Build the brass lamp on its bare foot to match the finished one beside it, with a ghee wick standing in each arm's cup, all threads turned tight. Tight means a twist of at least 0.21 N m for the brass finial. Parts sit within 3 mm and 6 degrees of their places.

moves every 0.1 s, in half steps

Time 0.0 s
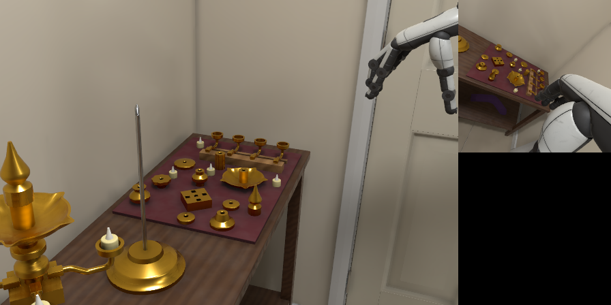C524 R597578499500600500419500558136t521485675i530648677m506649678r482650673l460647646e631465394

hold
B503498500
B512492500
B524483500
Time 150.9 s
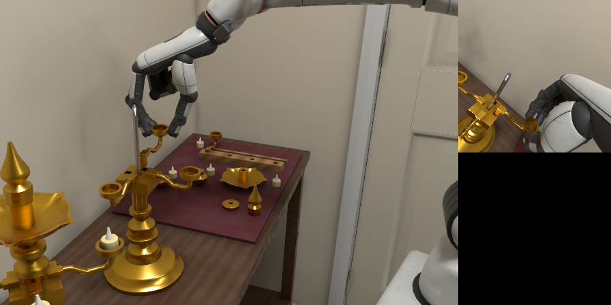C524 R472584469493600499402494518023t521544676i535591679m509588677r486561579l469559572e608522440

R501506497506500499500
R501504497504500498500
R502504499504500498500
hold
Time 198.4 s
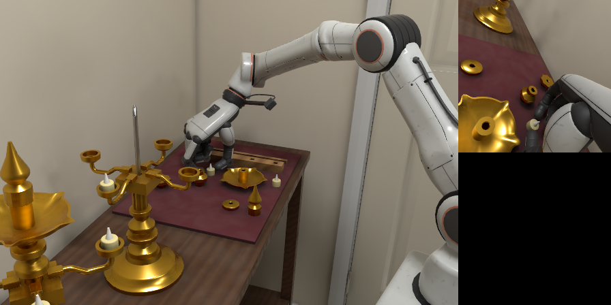C524 R491646543500600500412500452012t524542655i525590657m509561605r486557594l469556584e577547487

Rt501502500i501495500
Rt500502500i501495500
Rt500502500i501494500
Rt500503500i501495500
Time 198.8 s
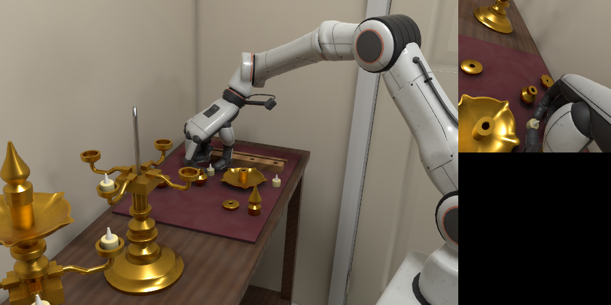C524 R491645543500600500412500452007t524545655i526585657m509561605r486557594l469556584e577547487

Rt500500499i500499499
R502498499t500501499i500499498m500500498r499501498l501500498
Rm500500496r499501496l501501497
Rt500503499i500497499m500500496l501500496
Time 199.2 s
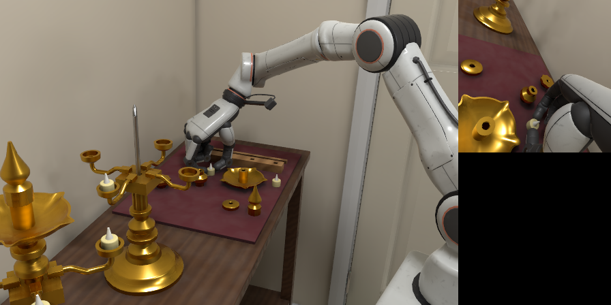C524 R491645543500600500412500452007t524545654i526584656m509562603r486557592l470556583e577547487

Rm500500496r500501496l500501497
hold
hold
R502474499
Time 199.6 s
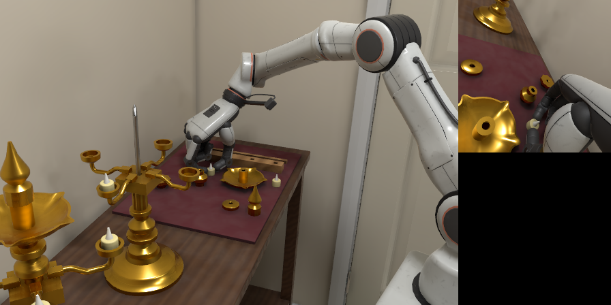C524 R491645543500600500412500452006t524545654i525583657m509562599r486558588l469557580e577547487

R501448497
R494426489500506500500
R488420477500512500500
R474426453500514500500
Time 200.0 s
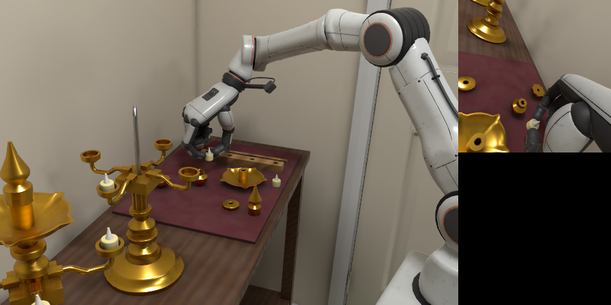C524 R490632541500600500410500456006t524545654i525583657m509562599r486558588l469557580e579542482

R462440430500514500500
R453450418500512500500
R452448417500514500500
R454448416500514500500
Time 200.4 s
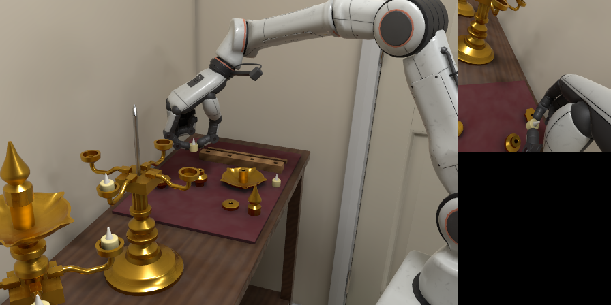C524 R480620524500600500406500466006t524545654i525583657m509562599r486558588l469557580e581534470

R456450419500514500500
R456450419500514500500
R454446416501514502500
R456448419501512502500
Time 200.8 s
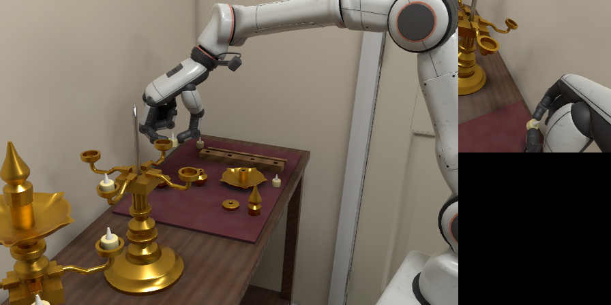C524 R470609507501600501403501476006t524545654i525583657m509562599r486558588l469557580e584530460

R456448419499514503500
R453448418498514501500
R455448417498514501500
R456450419501514502500
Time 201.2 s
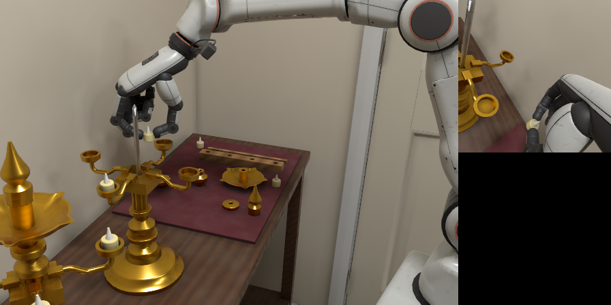C524 R460598489501600500401501487006t524545654i525583657m509562599r486558588l469557580e584528453

R456450419501514502500
R455448417499514503500
R456450419498514501500
R457456421500514500500
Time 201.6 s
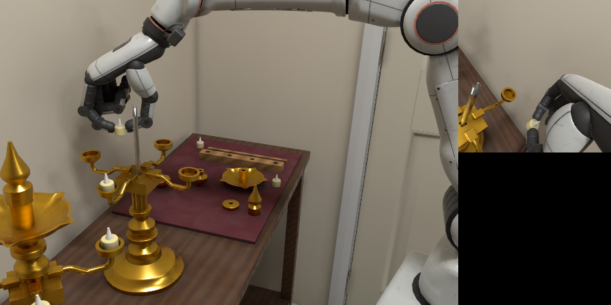C524 R450588471500600500400500498006t524545654i525583657m509562599r486558588l469557580e581529448

R458466423501514502500
R472496445499512503500
R487524473499510503500
R499524494498506501500
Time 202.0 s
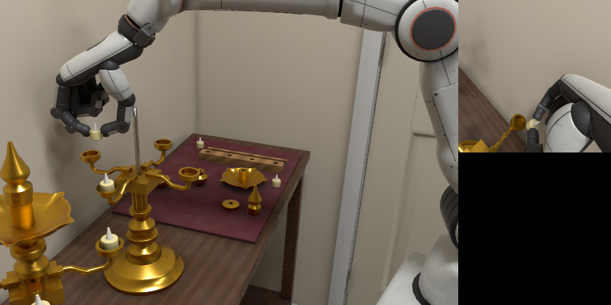C524 R443586459500600500400500507006t524545654i525583657m509562599r486558588l469557580e578530444

hold
R503496501
hold
hold
hold
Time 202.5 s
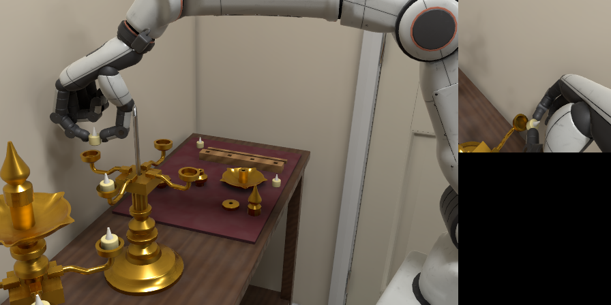C524 R443588459500600500400500508006t524545654i525583657m509562599r486558588l469557580e578530444

hold
hold
R504498503
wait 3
R496502489
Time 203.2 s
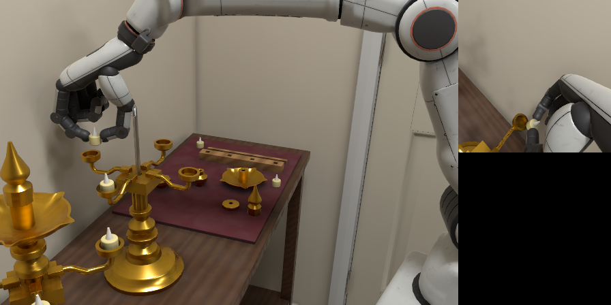C524 R443588459500600500400500508006t524545654i525583657m509562599r486558588l469557580e578530444

R489508476
R491514480
R498518492
R501518497497500499500
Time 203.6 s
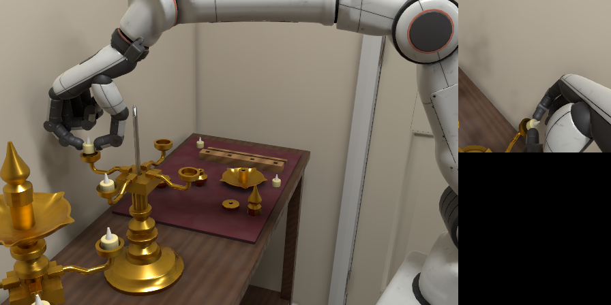C524 R441591456500600500400500508006t524545654i525583657m509562599r486558588l469557580e576530444

R502514499
hold
hold
hold
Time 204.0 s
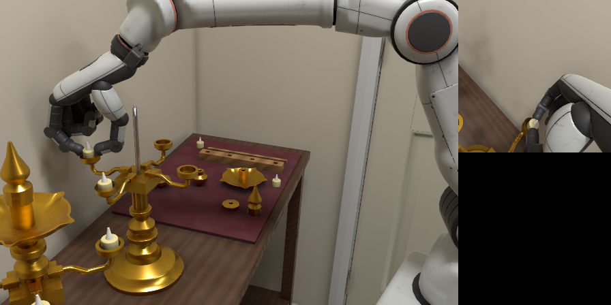C524 R441593455501600499400501508006t524545654i525583657m509562599r486558588l469557580e576531444

hold
hold
Rt501501500i500499500
Rt500501500i500499500
Rt500499500i500501500
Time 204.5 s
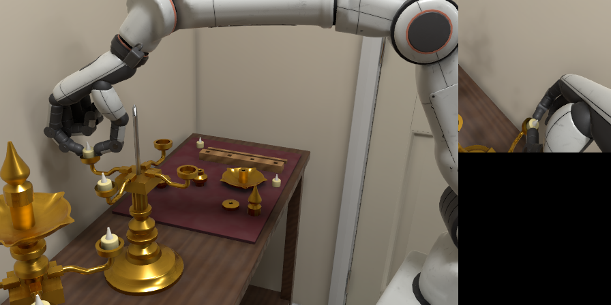C524 R441593455500600499400501508006t524545654i525584657m509562599r486558588l469557580e576531444

Rt500498500i500502500
Rt500497500i500503500
Rt500496500i500503500
Rt500492502i499509500m500500502r500499502l500499502
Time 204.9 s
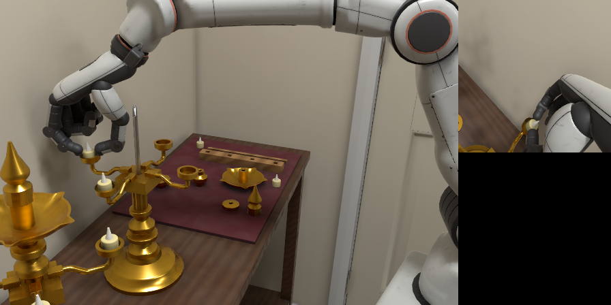C524 R441593455500600499400501508010t524543654i525587657m509562599r486558588l469557580e576531444

Rt500492502m500500504r500500503l500500502
Rt500492502i499505500m500500505r500500503l501499504
Rt500498500r500500503l501500502
R503484501t500502499m500500502l501500502
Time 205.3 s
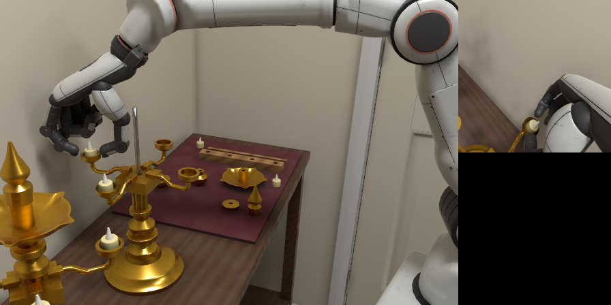C524 R441593455501600499400501508022t524535655i524594657m509561604r486558592l470556583e576531444

R504462500t500505499r500499502l500499501
R503440501m499500501
R503428501r500500501
R513438516
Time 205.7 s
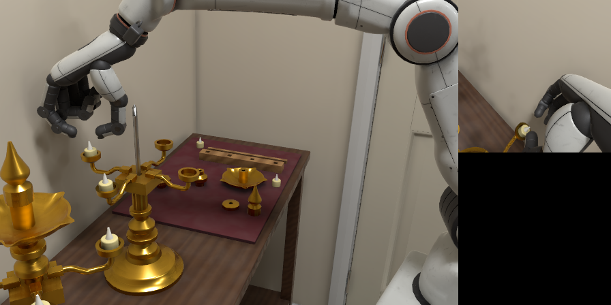C524 R441582455500600499400500508017t524539654i524594657m509561605r486557593l469555584e575531444

R531466545
R547500570500498500500
R556524581
R558536585
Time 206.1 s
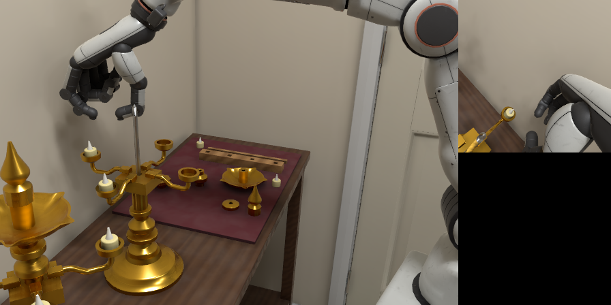C524 R449581468500600499400500507017t524540654i524594657m508561605r486557594l469555584e582528446

R557540583500498500500
R558542585
R558540585
R558540585
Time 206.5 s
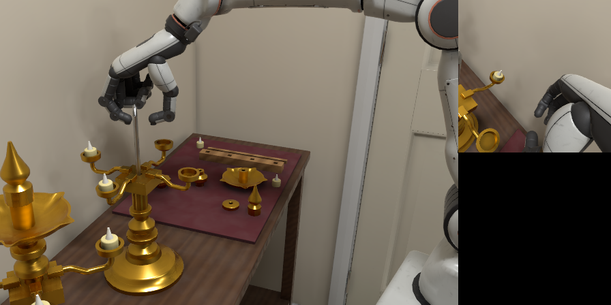C524 R461590487500600499400500506017t524540654i524594657m508561605r486557594l469555584e589526449

R557538583
R553540585502498499500
R550542589
R546542589
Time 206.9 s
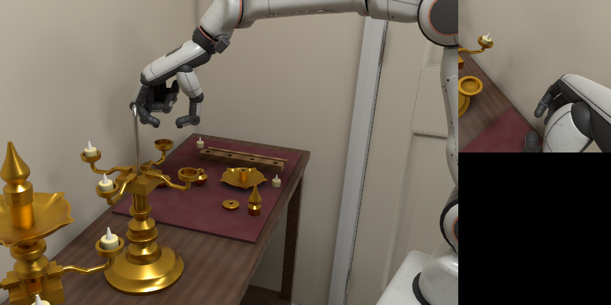C524 R472599505500600499400500505017t524540654i524594657m508561605r486557594l469555584e591526453

R543542591
R536542592
R530540593502498499500
R525542596
